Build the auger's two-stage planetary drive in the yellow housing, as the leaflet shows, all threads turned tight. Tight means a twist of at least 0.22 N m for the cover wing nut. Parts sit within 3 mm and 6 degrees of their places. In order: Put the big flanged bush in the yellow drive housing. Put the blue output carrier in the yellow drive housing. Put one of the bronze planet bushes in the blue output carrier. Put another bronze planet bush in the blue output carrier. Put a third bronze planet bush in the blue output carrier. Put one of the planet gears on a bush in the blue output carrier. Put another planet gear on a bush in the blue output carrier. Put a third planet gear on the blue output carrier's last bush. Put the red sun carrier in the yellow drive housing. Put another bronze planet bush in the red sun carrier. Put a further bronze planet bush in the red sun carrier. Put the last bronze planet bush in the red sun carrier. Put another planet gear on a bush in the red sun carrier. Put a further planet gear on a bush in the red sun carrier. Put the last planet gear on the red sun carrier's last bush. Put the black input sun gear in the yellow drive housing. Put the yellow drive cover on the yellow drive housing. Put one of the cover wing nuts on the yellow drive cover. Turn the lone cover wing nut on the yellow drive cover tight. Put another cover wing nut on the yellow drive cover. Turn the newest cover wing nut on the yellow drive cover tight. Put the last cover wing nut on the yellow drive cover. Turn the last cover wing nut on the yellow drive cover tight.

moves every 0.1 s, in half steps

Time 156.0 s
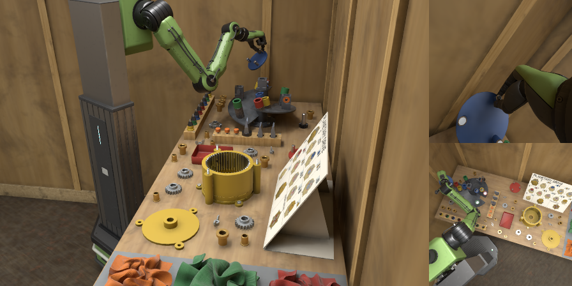C526 R554618756543587526574450545002t516533624i516555624m507544563r489543556e487635683

B489500501
B488500500
B488500500
B487500500
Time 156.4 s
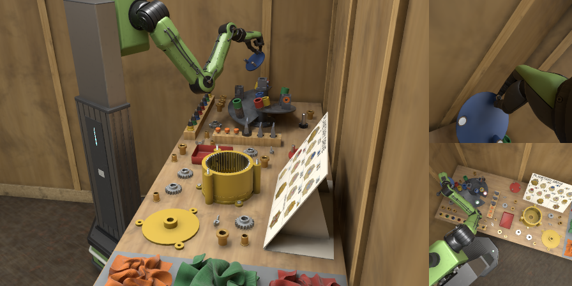C526 R551618753543587526574450545002t515533624i516555624m507544563r489543556e484635680

B487500500
B487500500
B487500501
B486500501
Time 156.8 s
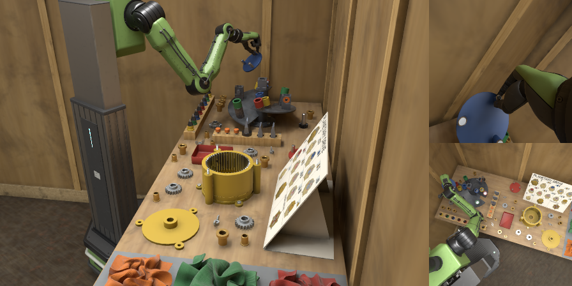C526 R547618749543587526574450545002t515533624i516555624m507544563r489543556e480635676

B485500500
Ri508467480 B485500500
B484500500
B484500500
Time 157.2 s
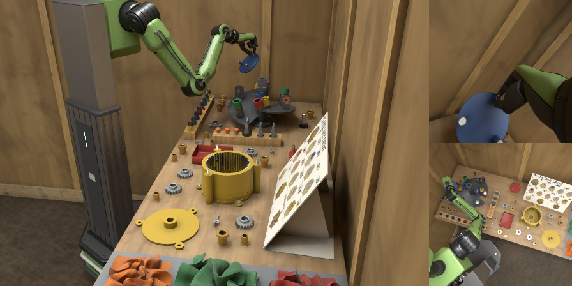C526 R543618744543587526574450545002t515533624i516555624m507544563r489543556e476635671

B484500500
B484500501
B484500501
B483500500
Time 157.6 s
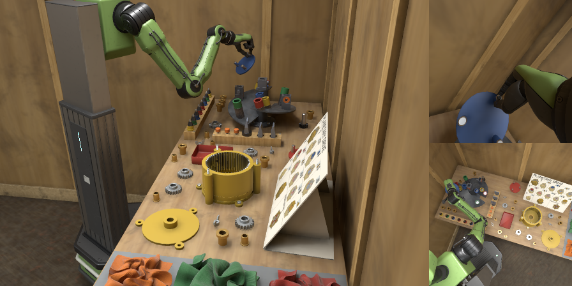C526 R538618739543587526574450545002t515533624i516555624m507544563r489543556e471635666

B483500500
B483500500
B483500500
B482500500
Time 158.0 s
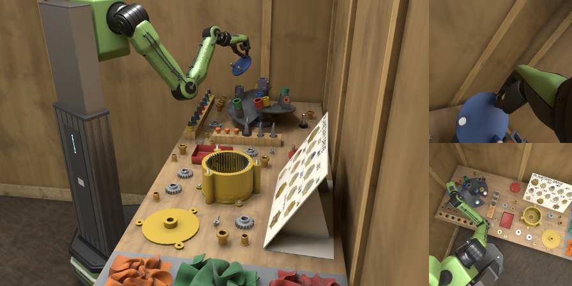C526 R533618733543587526574450545002t515533624i516555624m507544563r489543556e466635661

B482500500
B482500500
B482500500
B482500500
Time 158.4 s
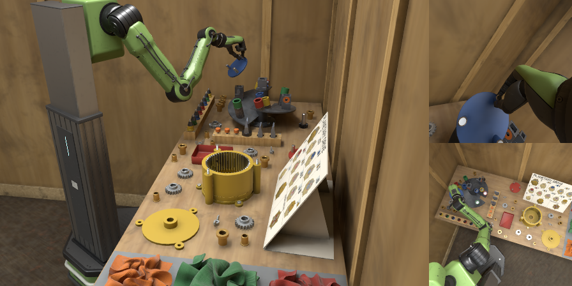C526 R528618728543587526574450545002t515533624i516555624m507544563r489543556e461635655

B482500500
B482500500
B482500500
B482500500
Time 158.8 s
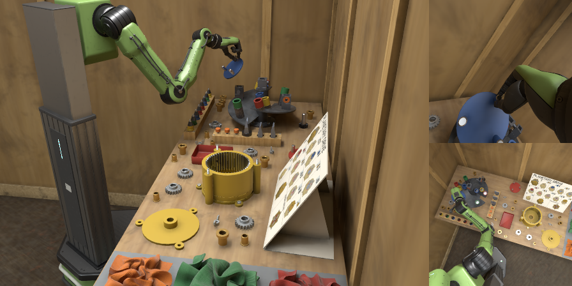C526 R523618722543587526574450545002t515533624i516555624m507544563r489543556e456635649

B482500500
B482500500
B482500500
B482500500
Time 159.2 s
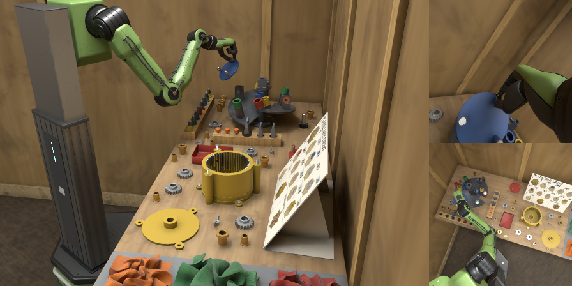C526 R518618716543587526574450545002t515533624i516555624m507544563r489543556e451635644

B482500500
B482500500
B482500500
B482500500
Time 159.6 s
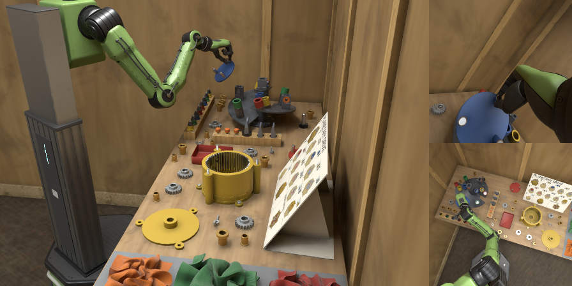C526 R512618711543587526574450545002t515533624i516555624m507544563r489543556e445635638

B483500500
Rt506542475i507467480 B483500500
B483500500
B483500500
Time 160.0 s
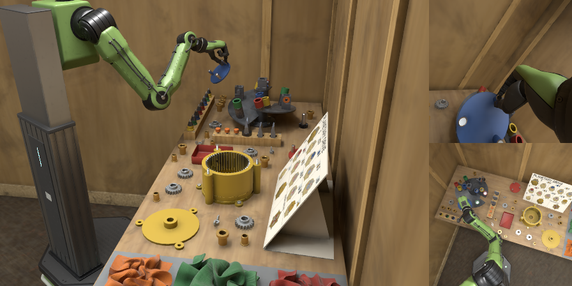C526 R507618705543587526574450545002t515533624i516555624m507544563r489543556e440635633

B483500500
B484500500
B484500500
B484500500
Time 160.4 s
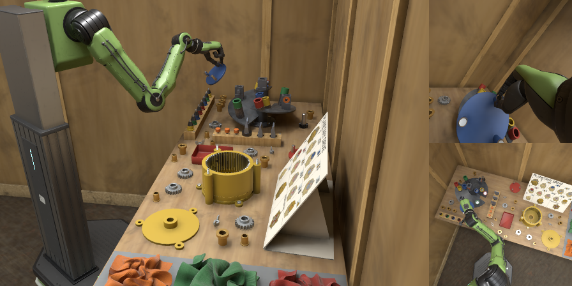C526 R503618700543587526574450545001t515533624i516555624m507544563r489543556e436635628

B484500500
B485500500
B486500500
B486500500
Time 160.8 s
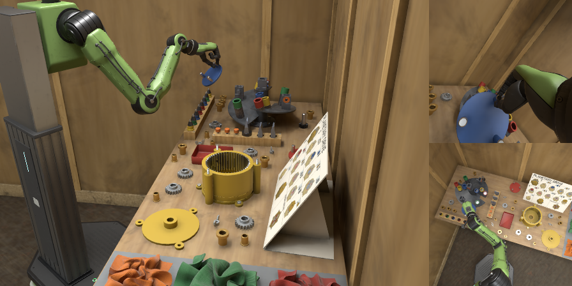C526 R498618696543587526574450545001t515533624i516555624m507544563r489543556e431635623

B486500500
B486500500
B487500500
B487500500
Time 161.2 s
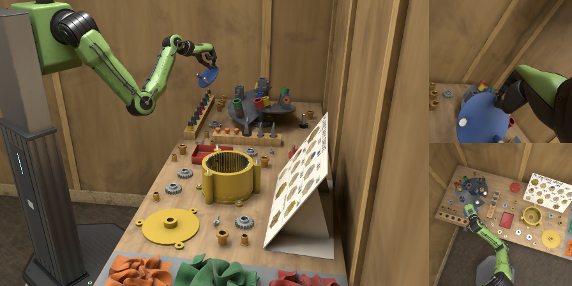C526 R494618691543587526574450545001t515533624i516555624m507544563r489543556e427635619

B488500500
B488500500
B488500499
B489500499
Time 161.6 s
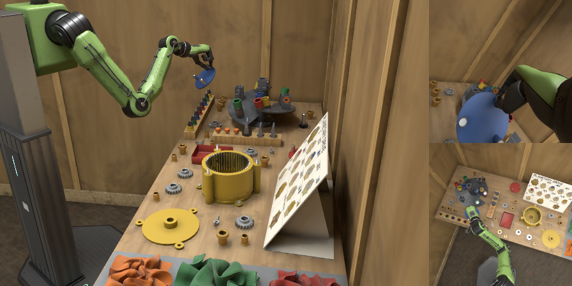C526 R491618688543587526574450545001t515533624i516555624m507544563r489543556e424635615

Rt507543475 B490500500
B490500500
B490500500
B491500500
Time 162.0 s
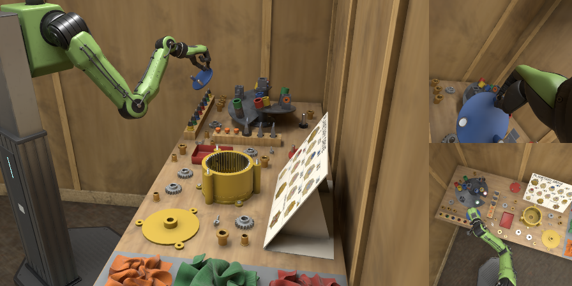C526 R488618684543587526574450545001t515534624i516555624m507544563r489543556e421635611

B492500500
B492500500
B493500500
B493500500
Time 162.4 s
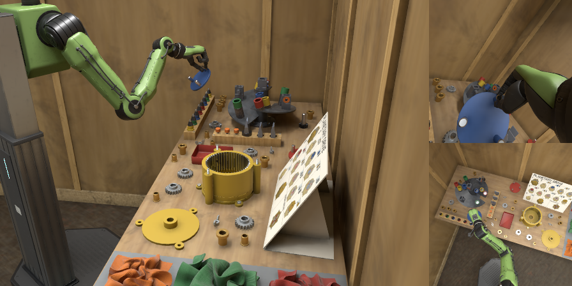C526 R486618682543587526574450545001t515534624i516555624m507544563r489543556e419635609

B494500500
B494500500
B495500500
B496500500
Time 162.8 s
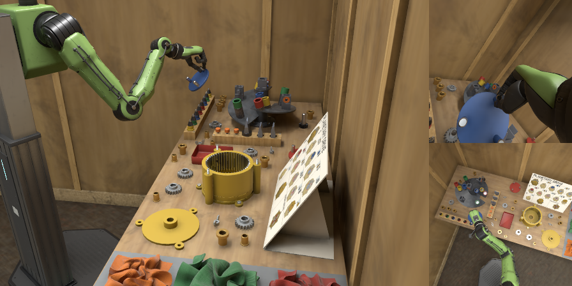C526 R485618680543587526574450545001t515534624i516555624m507544563r489543556e417635607

B497500500
B497500500
B497500499
hold
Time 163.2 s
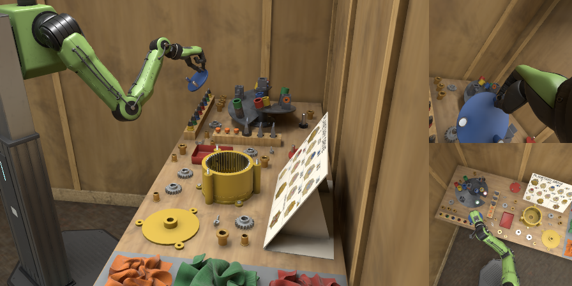C526 R484618679543587526574450545001t515534624i516555624m507544563r489543556e416635606

B498500500
Rt508543474i507468481
hold
hold
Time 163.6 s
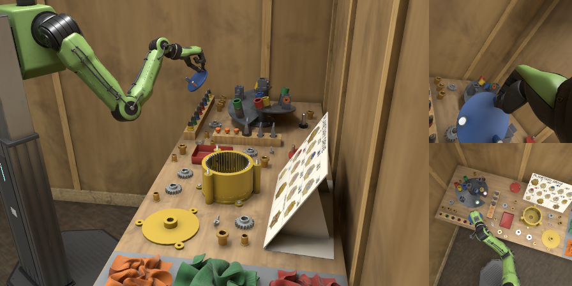C526 R483618679543587526574450545001t515533624i516555624m507544563r489543556e416635606

hold
R496494499
B500500499
B500500498
B500500496
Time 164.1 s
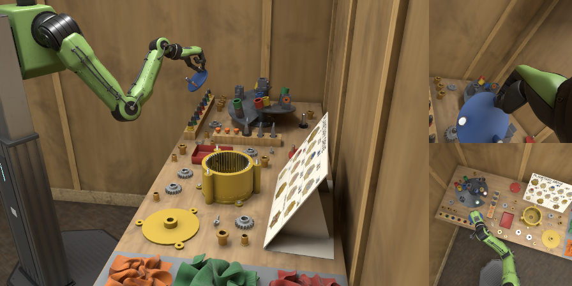C526 R484618679543587526574450545001t515533624i516555624m507544563r489543556e416635606

B500500494
B500500493
B501500492
B501500491
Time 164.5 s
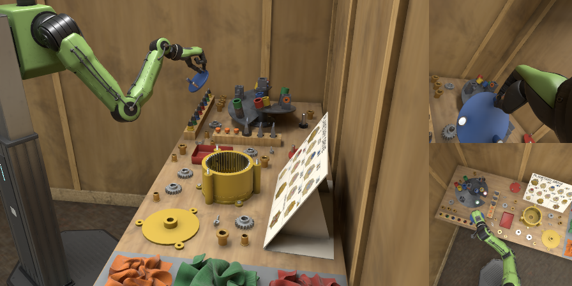C526 R485618676543587525575450544001t515533624i516555624m507544563r489543556e416635604

B500500489
B500500488
B501500487
B501500487
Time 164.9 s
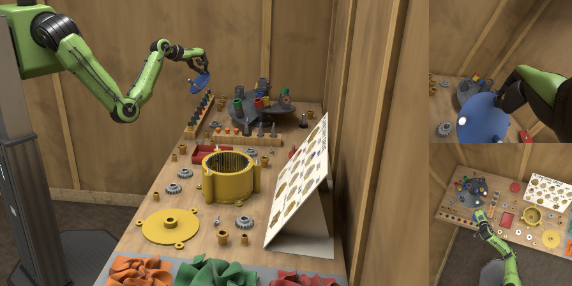C526 R487618671544587523576450541001t515533624i516555624m507544563r489543556e416635601

B501500485
B501500484
B501500483
B500500482
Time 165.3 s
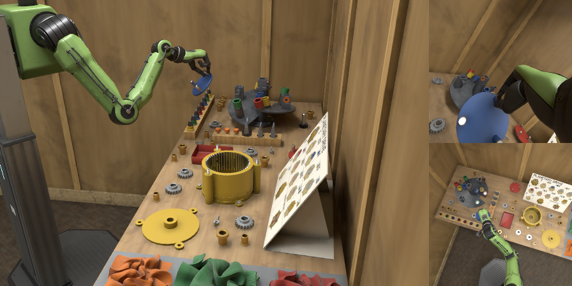C526 R490618664545587521578450537001t516533624i516555624m507544563r489543556e415635597

B500500481
R496492499 B501500480
B501500479
B501500478
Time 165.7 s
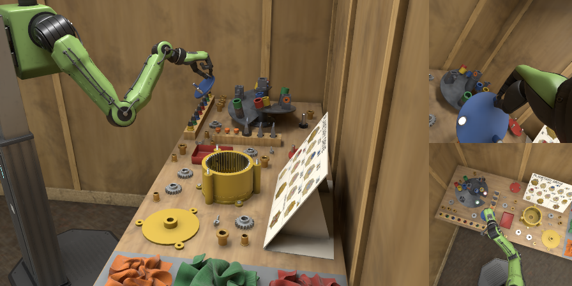C526 R492618654546587519580450533001t516533624i516555624m507544563r489543556e414635592

B501500478
B501500477
B501500476
B501500476
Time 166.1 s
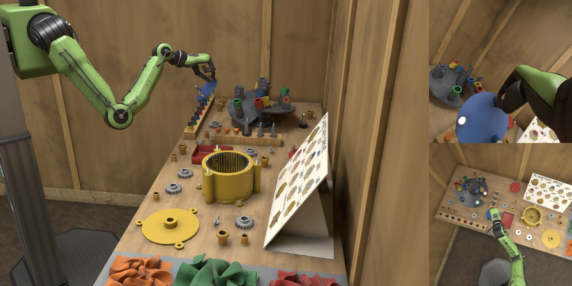C526 R495618643547587515582450527001t516533624i516555624m507544563r489543556e412635587

B502500476
B501500475
R496494501 B501500474
B501500475
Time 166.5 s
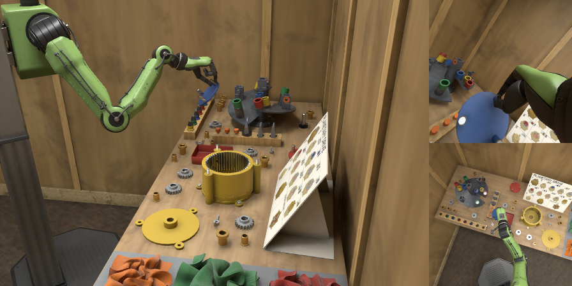C526 R497618631548587512584450521002t516533624i516555624m507544563r489543556e410635581

B502500475
B501500475
B501500474
B501500474
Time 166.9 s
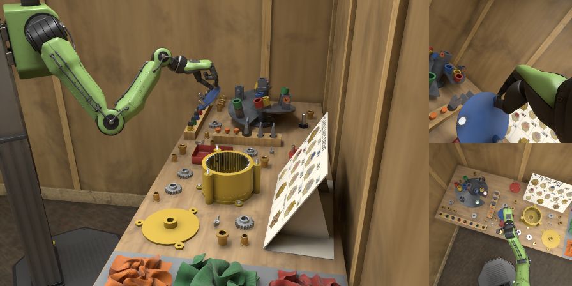C526 R498618619549587508586450515002t516533624i516555624m507544563r489543556e408635575

B501500474
B501500475
B501500475
B502500475
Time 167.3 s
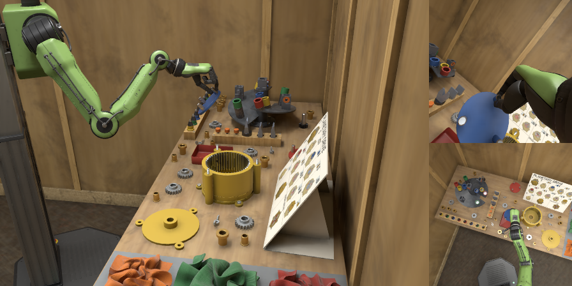C526 R498618606550587505586450508001t516533624i516555624m507544563r489543556e405635569

B501500476
B501500477
B501500477
B501500477
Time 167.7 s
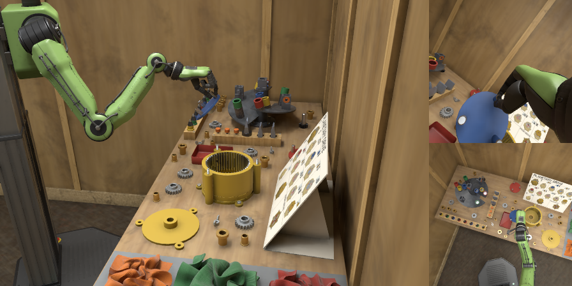C526 R497618594550587501587450502001t516533624i516555624m507544563r489543556e402635564

B501500478
B501500479
B501500480
B501500481
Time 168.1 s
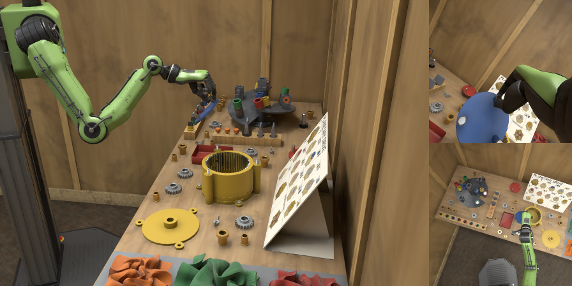C526 R496618584550587498587450497001t516533624i516555624m507544563r489543556e399635560

B501500482
R496494503 B501500482
B501500483
B501500484
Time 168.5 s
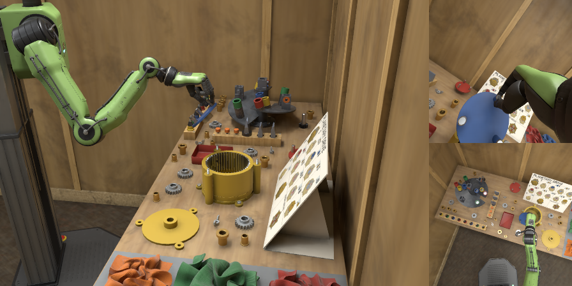C526 R494618575550587495586450492001t516533624i516555624m507544563r489543556e396635557

B501500486
B500500487
B500500488
B500500489
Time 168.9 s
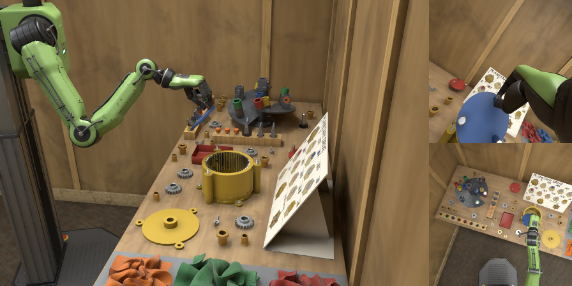C526 R492618569549587493586450489001t516533624i516555624m507544563r489543556e394635554

Ri507469482 B501500491
B501500492
B500500493
B500500494
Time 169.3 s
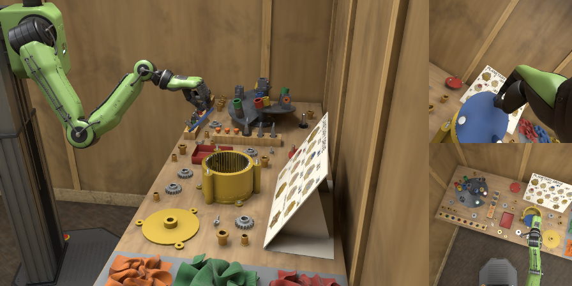C526 R491618565549587492586450487001t516534624i516555624m507544563r489543556e392635553

B500500496
hold
B500500499
hold
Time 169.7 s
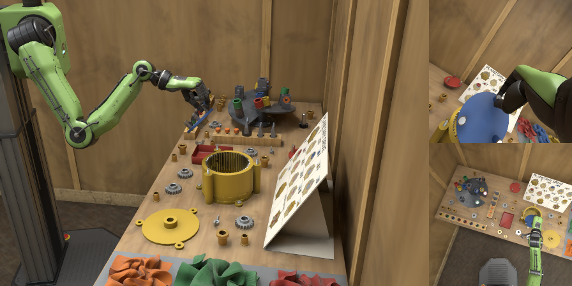C526 R491618564549587492586450486001t516534624i516555624m507544563r489543556e392635552

hold
R498494502500500500500
R506498499
R514504498
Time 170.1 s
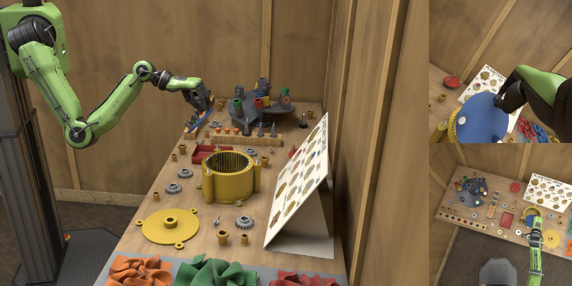C526 R491618563549587491585450486001t516534624i516555624m507544563r489543556e392635552

R527510495
R535516494
R541520491
R544526487
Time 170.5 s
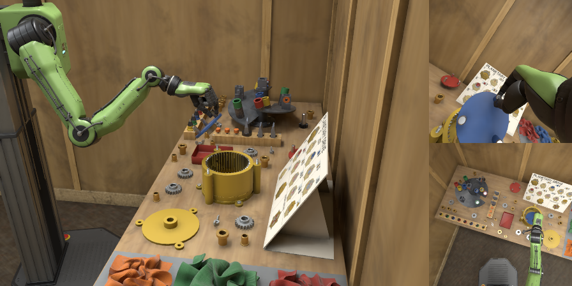C526 R499623561549587491586450486001t516534624i516555624m507544563r489543556e394634553

R544526485
R542526487
R536522488502500500500
R529518492
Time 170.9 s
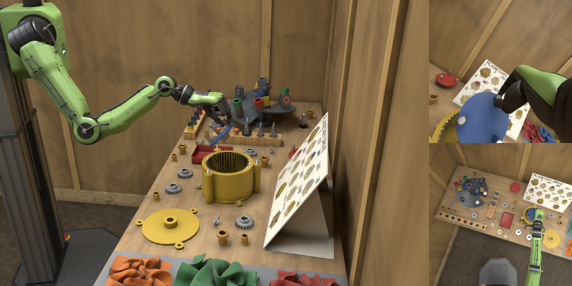C526 R509629558549587491585450485001t516534624i516556624m507544563r489543556e398632555

R521514495
R514506498
R506500499
hold
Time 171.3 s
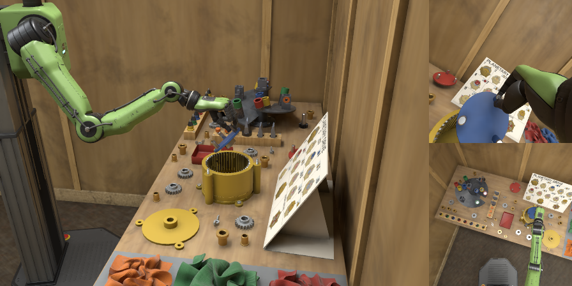C526 R513633557549587492585450485001t516534624i516556624m507544563r489543556e400631555

hold
hold
hold
hold
